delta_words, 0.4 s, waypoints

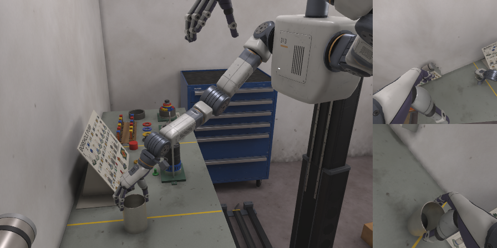R -191 682 919, 0 100 0, -89 0 -45, 77, tips 15 2 126, 24 94 126, 6 94 126, -10 40 59, -21 41 54. L 60 92 760, 0 100 0, 93 0 38, 96, tips 15 12 123, 21 -106 124, 4 -106 125, -13 -107 122, -28 -104 102. Base. Camera 1589, 0 39 92, 100 1 0

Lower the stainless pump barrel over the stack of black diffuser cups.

R left 1 up 12 tipaway 0 close 15t501527499i499488501m500488500r500501498l500501498 L right 0 B500500500
